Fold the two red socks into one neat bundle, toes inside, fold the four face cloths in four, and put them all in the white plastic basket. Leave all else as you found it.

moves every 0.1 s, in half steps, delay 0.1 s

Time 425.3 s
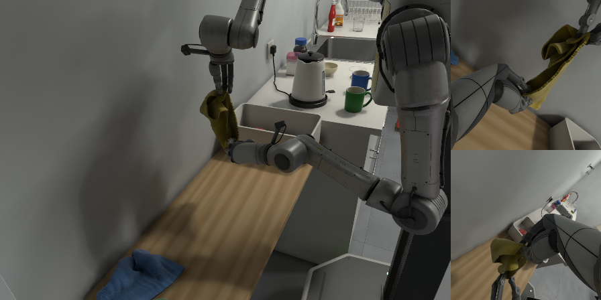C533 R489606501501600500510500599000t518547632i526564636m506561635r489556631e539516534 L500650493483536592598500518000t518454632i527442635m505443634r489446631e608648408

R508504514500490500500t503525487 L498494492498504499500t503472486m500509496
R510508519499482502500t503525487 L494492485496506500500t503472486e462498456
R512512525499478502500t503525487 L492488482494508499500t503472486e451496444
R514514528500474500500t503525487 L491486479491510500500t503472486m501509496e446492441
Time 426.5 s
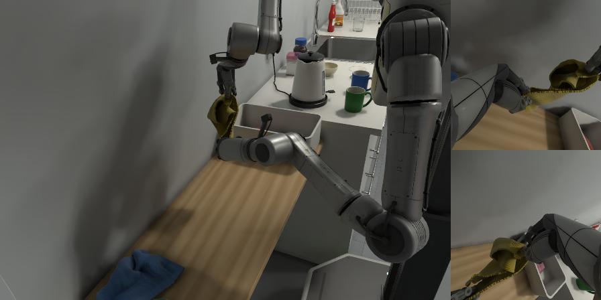C533 R494616512500600500461500592000t518548632i525564636m506560635r489556631e542514552 L494643482501553585600500499000t518454633i526442635m506443635r489448631e578639377

R509524512500472500500t503525487 L488474484481512501500t503471486
R510524510499472502500t503525487 L490474485479512500500t503471486
R513526509499472502500t502523488i497481492m500491496r500501500 L490470485478514502500t503472486
R514528508500472500500t500510495i498490496m501499498r500507500 L489470487477514504500t503472485m500511495
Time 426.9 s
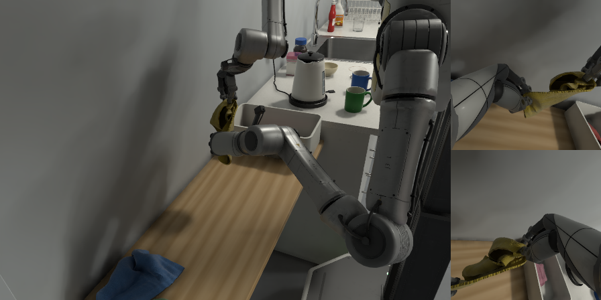C533 R495620514500600500445500584000t518548632i525564636m506560635r489556631e542516555 L492639478507563577600500492000t518453633i528442635m506443635r489448631e567633370

R512528507500472500500t498490501i500503499m501509500r500512500 L489470487477512504500t503471485r500501500
R510526503497472501500t497481502i500509499m501513500r500516500 L490472490480512503500t503471485
R511526504497472501500t496479503i500510500m500513501r500512500e501516519 L490472490480512503500t503471486
R511524501499472502500m500507501 L491474491482510504500t503471485
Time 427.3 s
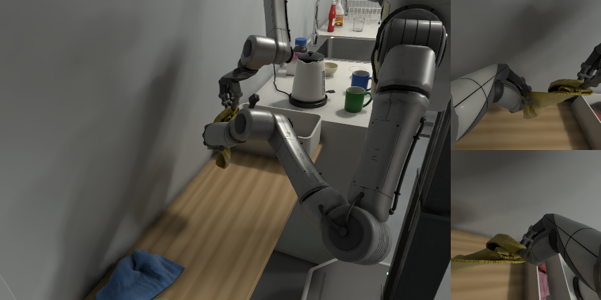C533 R497627515500600500428500569018t516536633i525569635m507570635r489570631e542520561 L489634475512575565598500481000t518453633i528443635m507442635r489448631e550621363

R509524500495474504500t499495500i500502500m500502500 L493476492482510504500t503471485
R509524500490474506500 L492478493485508503500t503471485
R511524501487476507500t500501500m500499500e510554565 L491476495485508503500t503471485
R510524503486480508500e514566574 L491476495485508503500t503471485
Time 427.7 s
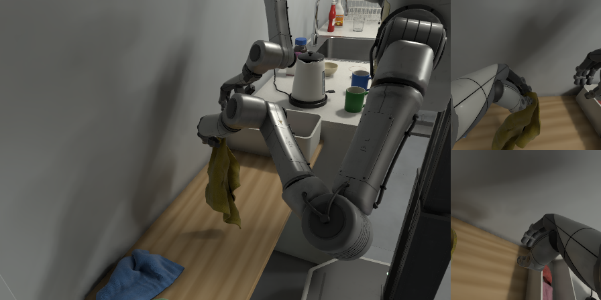C533 R499632514498600497417500555031t515527634i524574635m506574635r489574631e543523566 L487630473514582555597500476000t518453633i528442635m507442636r489449631e543614362

R508524502484484509500e517568569 L490474492484508505500t503471485
R506524497481486510500t500501500e522570569 L491474488482506504500t503471485
R507526492478486511500e527580567 L488472484480506503500t503471485
R505526491476486510500 L488470484480508503500t503471485
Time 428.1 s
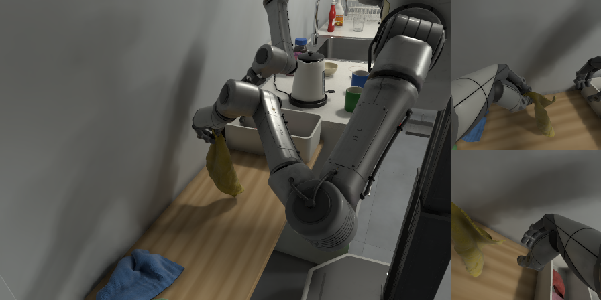C533 R500638513493598483410500543030t515527634i525574635m506574635r489574631e548541583 L484625470514589543596499470000t518453633i528442635m507442636r489449631e533603361

R503526490475488509500 L488470484480508503500t503471485
R500524488474488511500 L486470483480506503500t503471485
R501526487474490511500 L487472482479506505500t503471485
R501524487472490510500 L489472483479506505500t503472485
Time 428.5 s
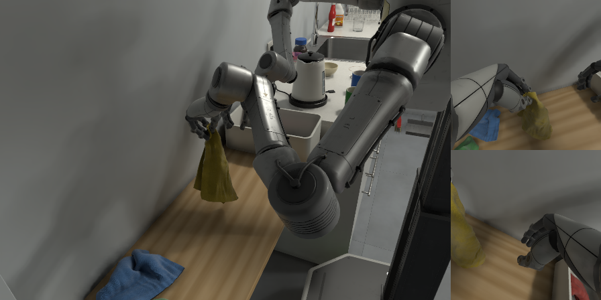C533 R499643510488593466406500534030t515528634i525574635m506574635r489574631e554555592 L480620466514595529594497466000t518453633i528442635m507442636r489449631e526594361

R499522486472492510500e542586537 L489472483480506503500t503472485
R499520486473494508500e547592535 L488474484482506504500t503472485
R497518485473496508500e545586527 L490476485483508506500t503472485
R497516485473496508500e543584517 L492476486483506506500t503472485
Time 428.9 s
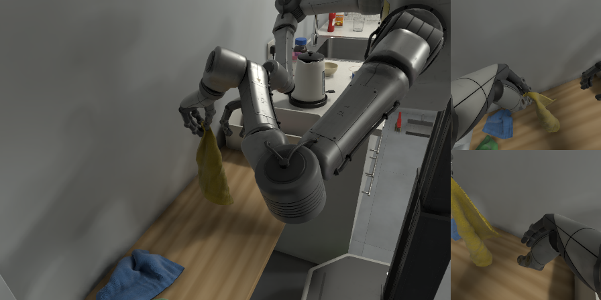C533 R499648506486585449404501528030t515528634i525574635m506574635r489574631e563572599 L477615461512598515593495462000t518453633i528442635m507442636r489449631e521586361

R496516482473496508500e548588513 L492476486484506505500t503472485
R496516482474496506500e551592507 L492478486484506505500t503472485
R494514481474496506500e548588499 L492480486484506505500t503472485
R494514478473496508500 L492478486485506506500t503472485
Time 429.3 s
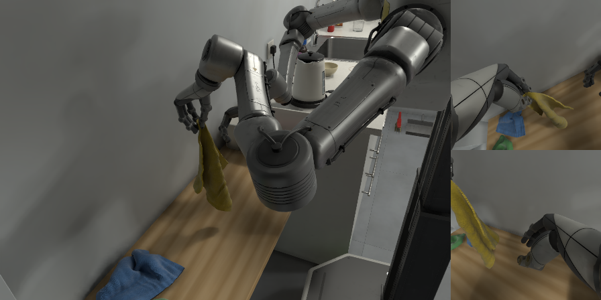C533 R497651501484574434403501525030t515528634i525574635m506574635r489574631e572589601 L475610458508600503591494459000t518453633i528442635m507442636r489449631e517580362

R493514476473496508500e550594484 L493478487485504506500t503472485
R494512474474496506500e552598476 L493480487485504506500t503472485
R493510476474496506500e549590470 L494482490485506506500t503472485
R492508477475496504500e542578466 L494484490487506507500t503472485
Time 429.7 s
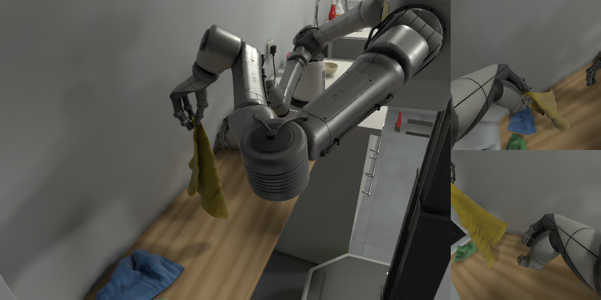C533 R495653495484560421402501521030t515528634i525574635m506574635r489574631e582607596 L472607454504600492590493456000t518453633i528442635m507442636r489449631e515576363

R493508480479496505500e534566464 L496486491490504506500t503472485
R495504484484498505500 L498490492491502504500t503472485
R497502489489500503500 L500492496t503472485
R500500496495500502500 Lt503472485
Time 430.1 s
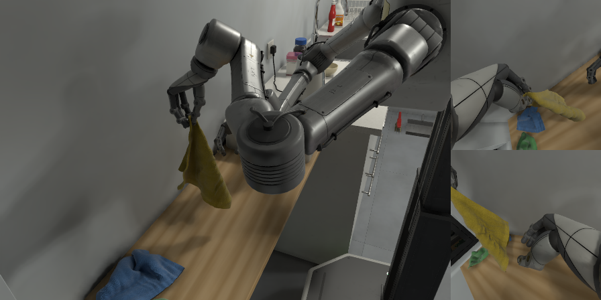C533 R493655491484548414402501518030t515528634i525574635m506574635r489574631e587618590 L471605452500599485589493454000t518452633i528442635m507442636r489449631e514573363

Lt503472485
Lt503472485
Lt503472485
Lt503472485
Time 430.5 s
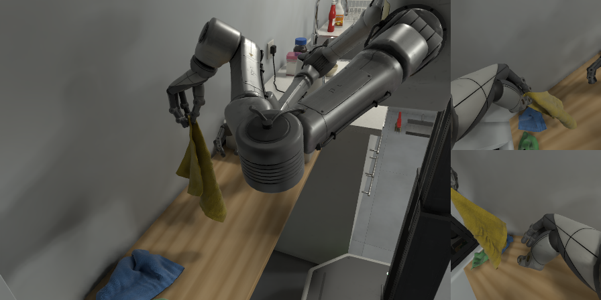C533 R493655491484547413402500518030t515528634i525574635m506574635r489574631e588618590 L470604452500599485589493454000t518452633i528442635m507442636r489449631e514573363

Lt503472485
Lt503472485
Lt503472485
Lt503472485
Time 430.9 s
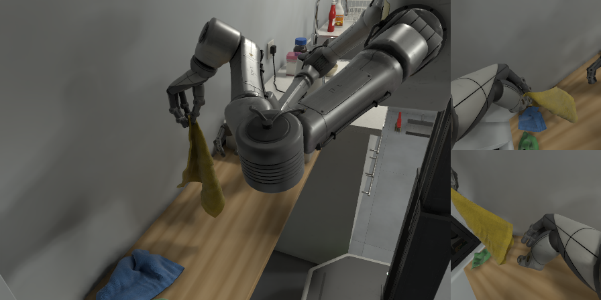C533 R493655491484547413402500518030t515528634i525574635m506574635r489574631e588618590 L470604452500599485589493454000t518452633i528442635m507442636r489449631e514573363

Lt503472485
Lt503472485
Lt503472485
Lt503472485
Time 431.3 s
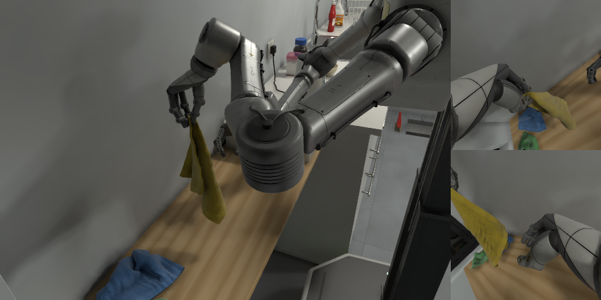C533 R493655491484547413402500518030t515528634i525574635m506574635r489574631e588618590 L470604452500599485589493454000t518452633i528442635m507442636r489449631e514573363

Lt503472485
Lt503472485
Lt503472485
Lt503472485
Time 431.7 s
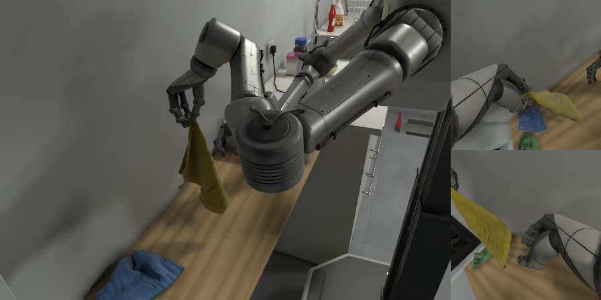C533 R493655491484547413402500518030t515528634i525574635m506574635r489574631e588618590 L470604452500599485589493454000t518452633i528442635m507442636r489449631e514573363

Lt503472485
Lt503472485
Lt503472485
Lt503472485
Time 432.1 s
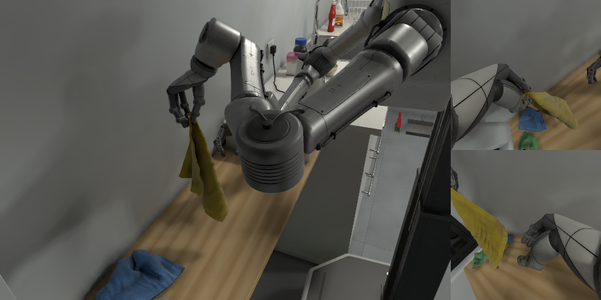C533 R493655491484547413402500518030t515528634i525574635m506574635r489574631e588618590 L470604452500599485589493454000t518452633i528442635m507442636r489449631e514573363

Lt503472485
Lt503472485
Lt503472485
Lt503472485
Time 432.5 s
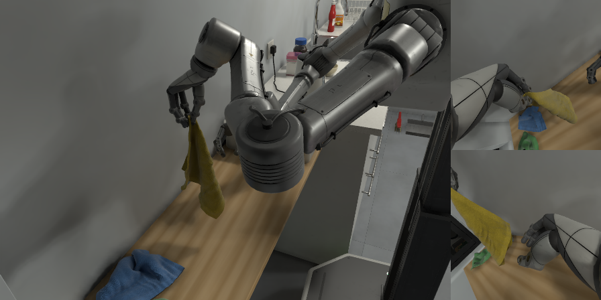C533 R493655491484547413402500518030t515528634i525574635m506574635r489574631e588618590 L470604452500599485589493454000t518452633i528442635m507442636r489449631e514573363

Lt503472485
Lt503472485
Lt503472485
Lt503472485
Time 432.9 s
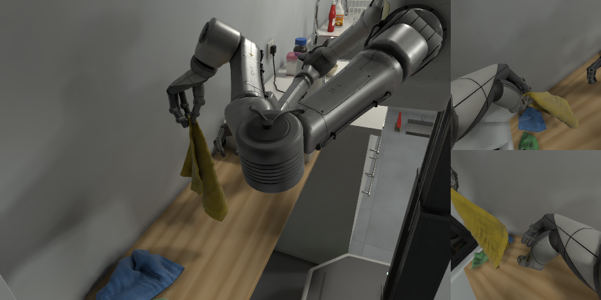C533 R493655491484547413402500518030t515528634i525574635m506574635r489574631e588618590 L470604452500599485589493454000t518452633i528442635m507442636r489449631e514573363

Lt503472485
Lt503472485
Lt503472485
Lt503472485
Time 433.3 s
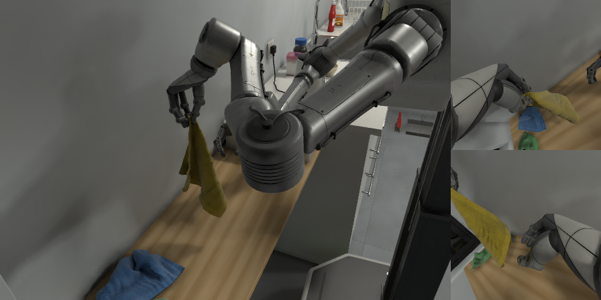C533 R493655491484547413402500518030t515528634i525574635m506574635r489574631e588618590 L470604452500599485589493454000t518452633i528442635m507442636r489449631e514573363

Lt503472485
Lt503472485
Lt503472485
Lt503472485
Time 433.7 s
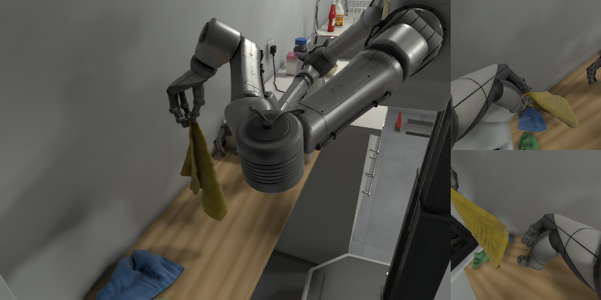C533 R493655491484547413402500518030t515528634i525574635m506574635r489574631e588618590 L470604452500599485589493454000t518452633i528442635m507442636r489449631e514573363

Lt503472485
Lt503472485
Lt503472485
Lt503472485
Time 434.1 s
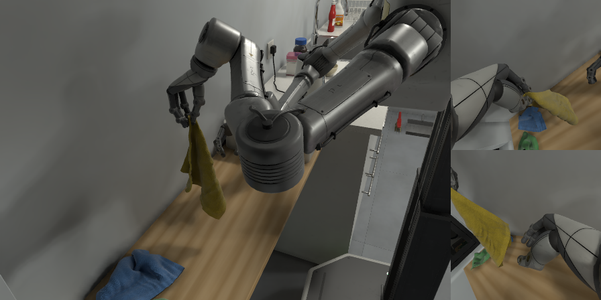C533 R493655491484547413402500518030t515528634i525574635m506574635r489574631e588618590 L470604452500599485589493454000t518452633i528442635m507442636r489449631e514573363

Lt503472485
Lt503472485
Lt503472485
Lt503472485
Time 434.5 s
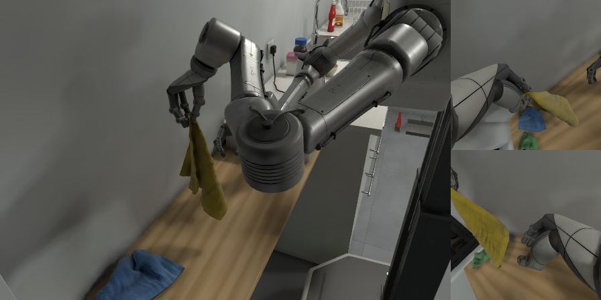C533 R493655491484547413402500518030t515528634i525574635m506574635r489574631e588618590 L470604452500599485589493454000t518452633i528442635m507442636r489449631e514573363

Lt503472485
Lt503472485
Lt503472485
Lt503472485
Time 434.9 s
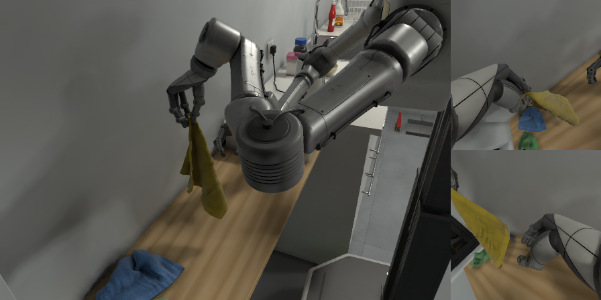C533 R493655491484547413402500518030t515528634i525574635m506574635r489574631e588618590 L470604452500599485589493454000t518452633i528442635m507442636r489449631e514573363

Lt503472485
Lt503472485
Lt503472485
Lt503472485
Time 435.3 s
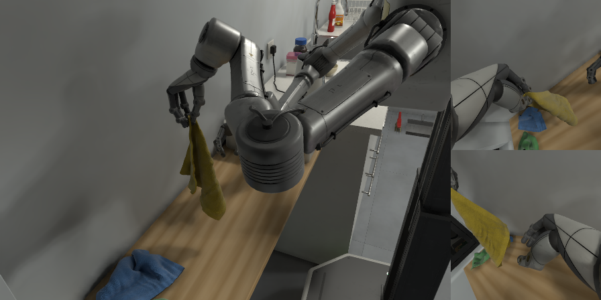C533 R493655491484547413402500518030t515528634i525574635m506574635r489574631e588618590 L470604452500599485589493454000t518452633i528442635m507442636r489449631e514573363

Lt503472485
Lt503472485
Lt503472485
Lt503472485
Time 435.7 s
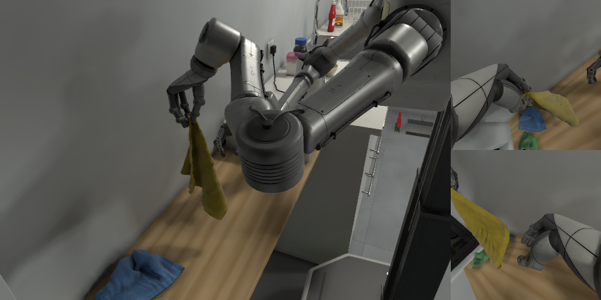C533 R493655491484547413402500518030t515528634i525574635m506574635r489574631e588618590 L470604452500599485589493454000t518452633i528442635m507442636r489449631e514573363

Lt503472485
Lt503472485
Lt503472485
Lt503472485
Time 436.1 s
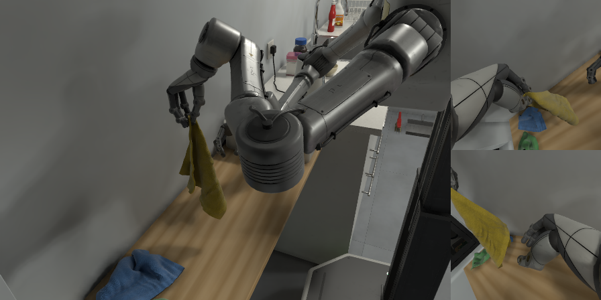C533 R493655491484547413402500518030t515528634i525574635m506574635r489574631e588618590 L470604452500599485589493454000t518452633i528442635m507442636r489449631e514573363

Lt503472485
Lt503472485
Lt503472485
Lt503472485
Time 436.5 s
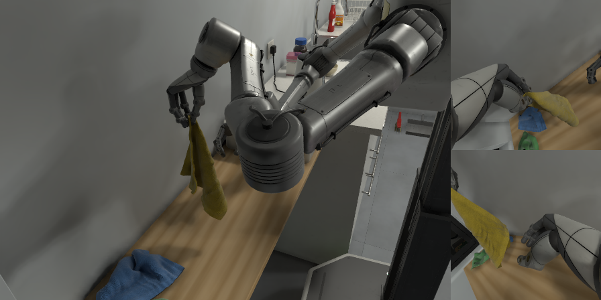C533 R493655491484547413402500518030t515528634i525574635m506574635r489574631e588618590 L470604452500599485589493454000t518452633i528442635m507442636r489449631e514573363

Lt503472485
Lt503472485
Lt503472485
Lt503472485
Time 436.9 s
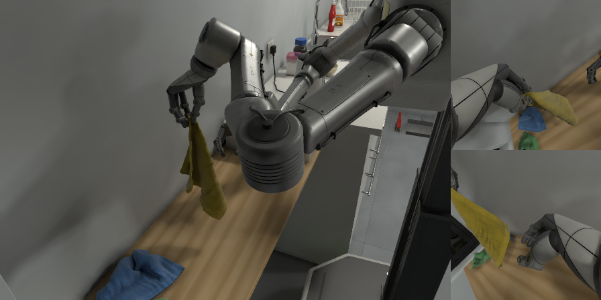C533 R493655491484547413402500518030t515528634i525574635m506574635r489574631e588618590 L470604452500599485589493454000t518452633i528442635m507442636r489449631e514573363

Lt503472485
Lt503472485
Lt503472485
Lt503472485
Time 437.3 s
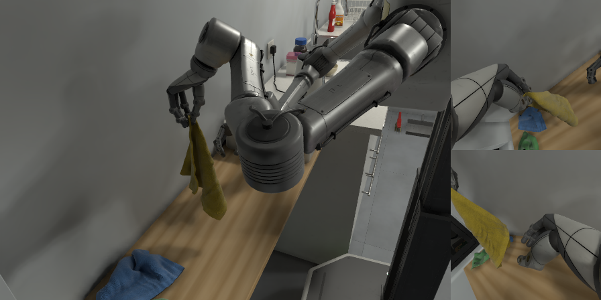C533 R493655491484547413402500518030t515528634i525574635m506574635r489574631e588618590 L470604452500599485589493454000t518452633i528442635m507442636r489449631e514573363

Lt503472485
Lt503472485
Lt503472485
Lt503472485
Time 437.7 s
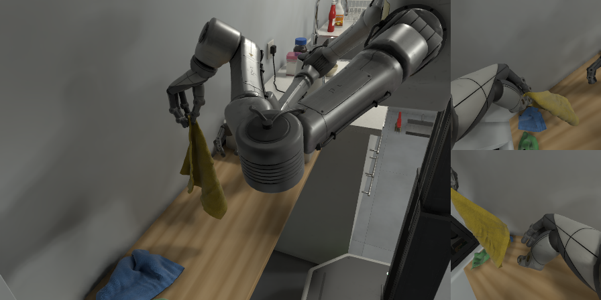C533 R493655491484547413402500518030t515528634i525574635m506574635r489574631e588618590 L470604452500599485589493454000t518452633i528442635m507442636r489449631e514573363

Lt503472485
Lt503472485
Lt503472485
Lt503472485
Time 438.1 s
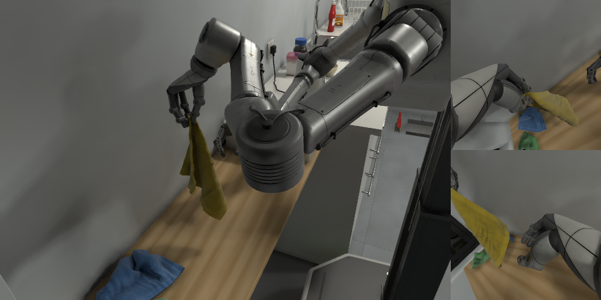C533 R493655491484547413402500518030t515528634i525574635m506574635r489574631e588618590 L470604452500599485589493454000t518452633i528442635m507442636r489449631e514573363

Lt503472485
Lt503472485
Lt503472485
Lt503472485
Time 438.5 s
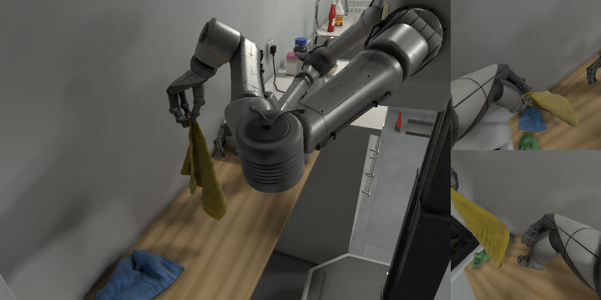C533 R493655491484547413402500518030t515528634i525574635m506574635r489574631e588618590 L470604452500599485589493454000t518452633i528442635m507442636r489449631e514573363

Lt503472485
Lt503472485
Lt503472485
L504498500499502502500t503472485
R503496499 L504496500499508502500t503472485
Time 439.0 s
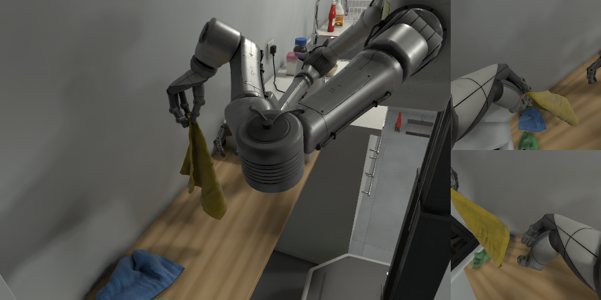C533 R493655491484547413402500518030t515528634i525574635m506574635r489574631e588618590 L470604452500599485589493454000t518452633i528442635m507442636r489449631e514573363

L504496500500514500500t503472485
R501496498497498501500 L505496498500518500500t503472486
L504496497500522500500t503472486
R500496500 L505498498501526498500t503472485
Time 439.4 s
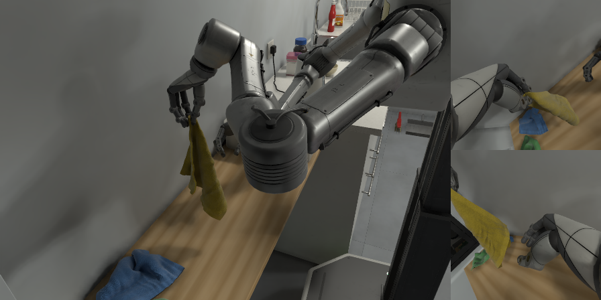C533 R493654490485546413402500517030t515528634i525574635m506574635r489574631e588619589 L471604452498599485583493445000t518452633i528442635m507442636r489449631e516572361

R500496500500498500500 L505498498503528499500t503472485m498512494
R501496498 L506496497502528501500t503472485
R501496498 L506496497500528500500t503472485
R500496500497498501500 L506498497500528500500t503472485
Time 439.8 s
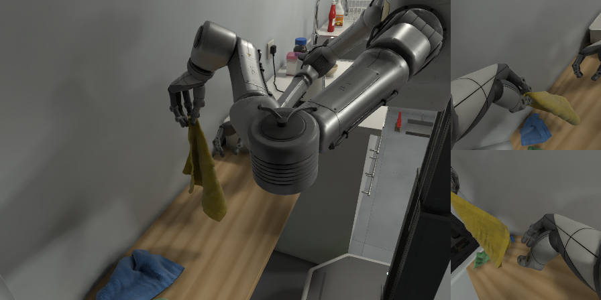C533 R493654490486546412401501516030t515528634i525574635m506574635r489574631e587618589 L471604451495599486571494429000t518453633i528442635m506443636r489449631e519569357

R498496499 L505496498503528499500t503472485
L505496498503528499500t503472485
R501494498500498500500 L506496497500528500500t503472485
R500496500 L506498497500528500500t503472485
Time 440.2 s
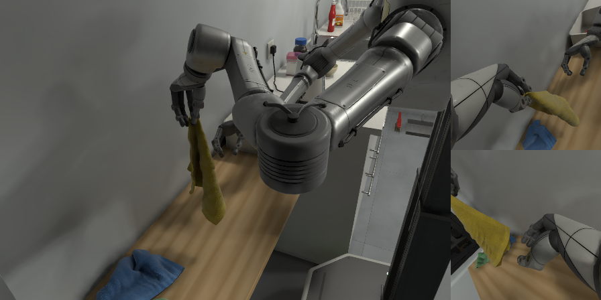C533 R492654489487545412401501515030t515528634i525574635m506574635r489574631e586618589 L472604450493599488555494416000t518452633i528442635m505443636r489449631e522566354

R500496500497498501500 L505496498500528500500t503472485
R500496500 L505496498501530498500t503472485
R500496500 L505496498503530499500t503472485
R498494499500498500500 L506496497503528499500t503472485
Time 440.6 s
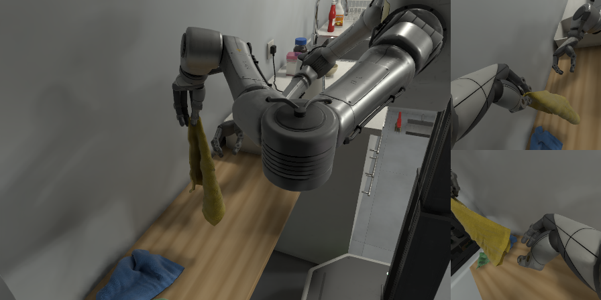C533 R491653489488544411401500514030t515528634i525574635m506574635r489574631e586618588 L472604450491599490536494407000t518452633i528442635m505443636r489449631e523563352

L506496497500528500500t503472485
R501496498497498501500 L505496496500528500500t503472485
R501498498497498501500 L505498498500528500500t503472485
R500496500 L505498498500528500500t503472485
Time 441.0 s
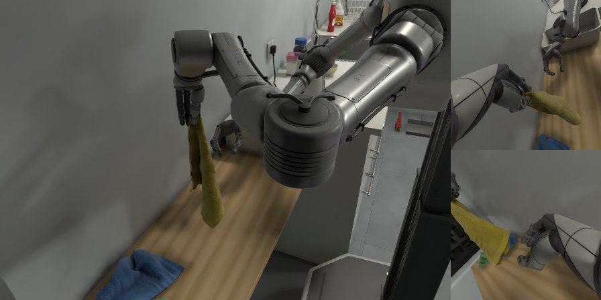C533 R491653488489543410401501513030t515528634i525574635m506574635r489574631e586618588 L472604449489599493516495401000t518452633i528442635m505443636r489449631e523562352

R500494500499498502500 L505496498501528498500t503472485
R501496498 L506496497501528498500t503472485
R501496498 L506496497500528500500t503472485
R501496498498498499500 L504496497500530500500t503472485
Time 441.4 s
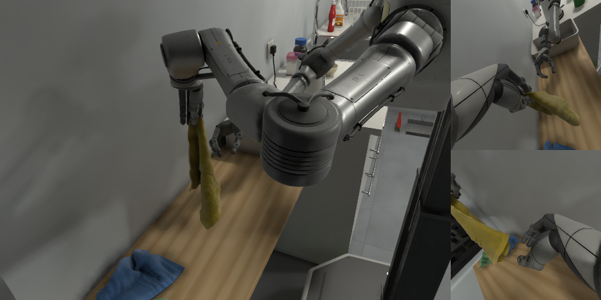C533 R490652488490543410401500511030t515528634i525574635m506574635r489574631e585618588 L473603448489599496495495400000t518452633i528442635m505443636r489449631e522562353

R501496498 L504498497500530500500t503472485
R498496499499498502500 L505498498501528498500t503472485
R498496499499498502500 L506498497501528498500t503472485
R501496498 L506496497500528500500t503472485e485502515
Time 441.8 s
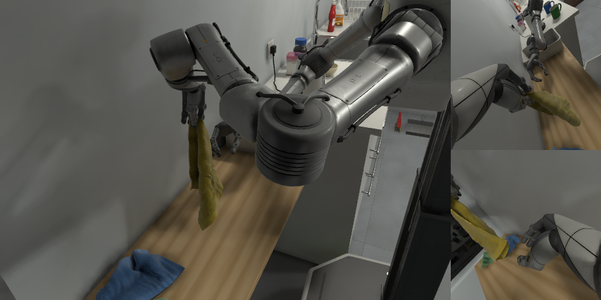C533 R490652488491542410401500510030t515528634i525574635m506574635r489574631e584618587 L473603448488599499477496403000t518452633i528442635m505443636r489449631e520563354

R501496498498498499500 L505496498500528500500t503472485
R501496498 L505496498500528500500t503472486
R500496500499498502500 L505498498500528500500t503472486
R500496500499498502500 L504496497500526500500t503472486
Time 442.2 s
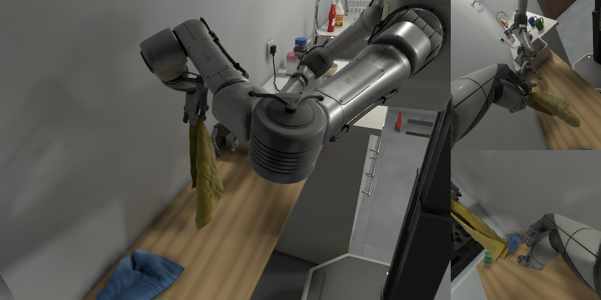C533 R489651487492541409400501509030t515528634i525574635m506574635r489574631e584618587 L474603447488599502455497411000t518452633i528442635m505443636r489449631e518564357

L504496497500520500500t503472485
R503496499 L505498498500516500500t503472485
L504498500498510499500t503472485
Lt503472485
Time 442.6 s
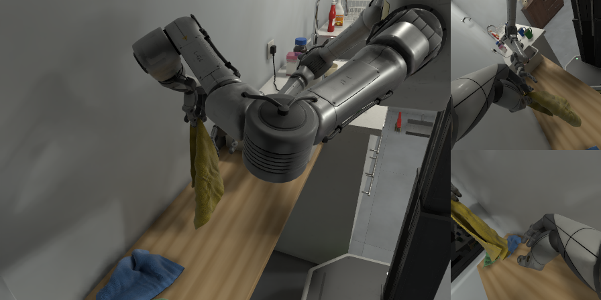C533 R489651487493541409400500508030t515528634i525574635m506574635r489574631e583618586 L474603446489599504443497418000t518452633i528442635m505443636r489449631e516565359

Lt503472485
L504498500500500500500t503472485
Lt503472485
Lt503472485
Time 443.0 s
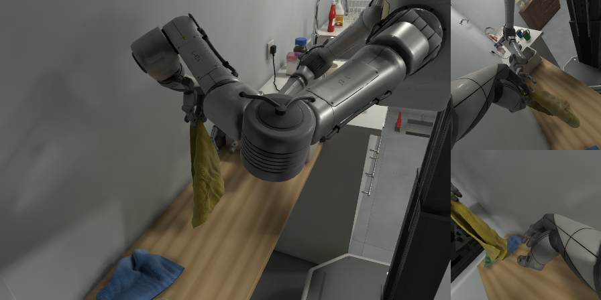C533 R489651487493541409400500508030t515528634i525574635m506574635r489574631e583618586 L474603446489599504442497419000t518452633i528442635m505443636r489449631e516565359

Lt503472485
Lt503472485
Lt503472485
Lt503472485
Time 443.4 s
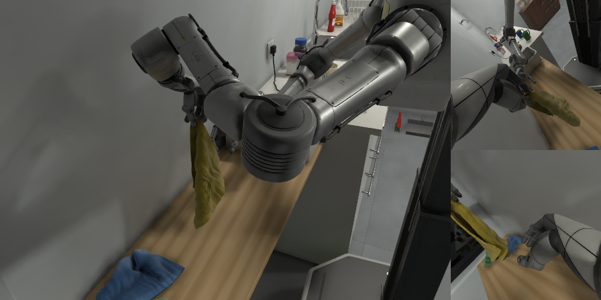C533 R489651487493541409400500508030t515528634i525574635m506574635r489574631e583618586 L474603446489599504442497419000t518452633i528442635m505443636r489449631e516565359

Lt503472485
Lt503472485
Lt503472485
Lt503472485
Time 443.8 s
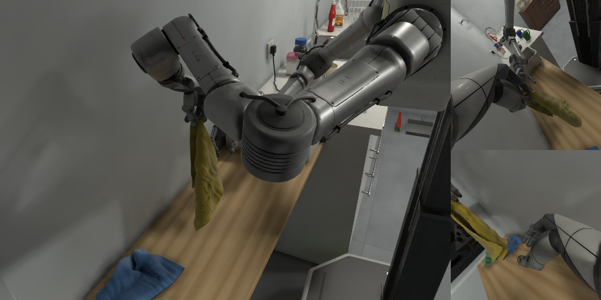C533 R489651487493541409400500508030t515528634i525574635m506574635r489574631e583618586 L474603446489599504442497419000t518452633i528442635m505443636r489449631e516565359

Lt503472485
Lt503472485
Lt503472485
Lt503472485
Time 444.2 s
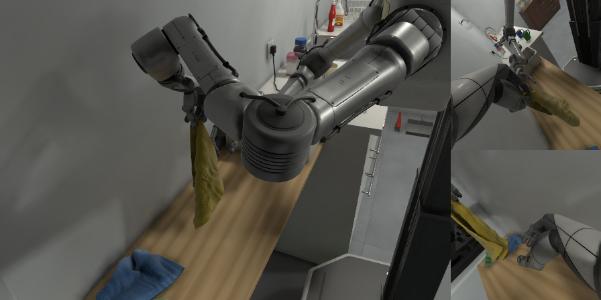C533 R489651487493541409400500508030t515528634i525574635m506574635r489574631e583618586 L474603446489599504442497419000t518452633i528442635m505443636r489449631e516565359

Lt503472485
Lt503472485
Lt503472485
Lt503472485
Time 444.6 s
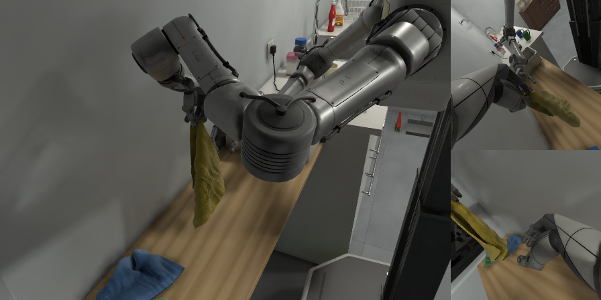C533 R489651487493541409400500508030t515528634i525574635m506574635r489574631e583618586 L474603446489599504442497419000t518452633i528442635m505443636r489449631e516565359

Lt503472485
R501496498500498500500t500502500i500498500m500498500r500498500 Lt503472485
R499492493498496499500t500504499i500499500 Lt503472485
R496488486498492499500t500501500i500501500m500499500r500499500 Lt503472485
R493484480497490501500t500501500i500501500m500499500 Lt503472485
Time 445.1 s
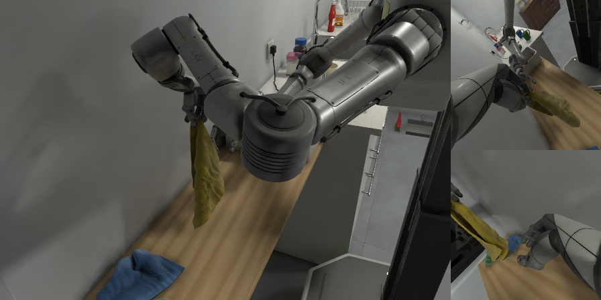C533 R489650485495540408400501506026t515530634i525572635m506572635r489572631e581616586 L474603446489599504442497419000t518452633i528442635m505443636r489449631e516565359

R490480472497486501500t500506498i500497499m500498499 Lt503472485
R491480467497486501500t500500501i500498500m500499500 Lt503472485
R489482466497486501500t500503500i500499500m500499500 Lt503472485
R491484466497486501500t500506499i500498500m500498500 Lt503472485
